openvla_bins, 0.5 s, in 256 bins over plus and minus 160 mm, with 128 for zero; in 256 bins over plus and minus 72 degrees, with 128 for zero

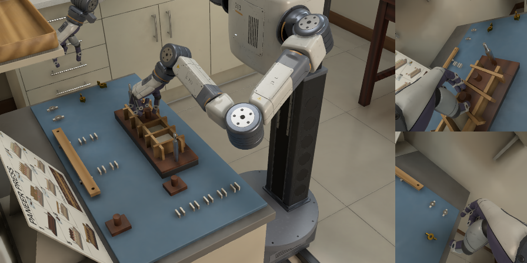R -459 -250 1647, 3 80 60, -85 34 -40, 40, tips 16 9 124, 15 85 125, 6 44 74, -10 40 66, -21 39 59. L -161 -68 1493, 4 80 59, 100 -4 -1, 28, tips 15 -25 124, 24 -68 126, 6 -69 126, -10 -40 64, -21 -39 57. Base. Camera 1758, -3 -80 -60

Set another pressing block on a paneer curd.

128 128 128 128 128 128 108 128 128 128 128 128 128 128 128 128 128 128 128 128 128 128 118 159 64 129 128 128 87 128 130 128 128 127 128 128 127 127 128 128 129 128 128 129 128 128 128
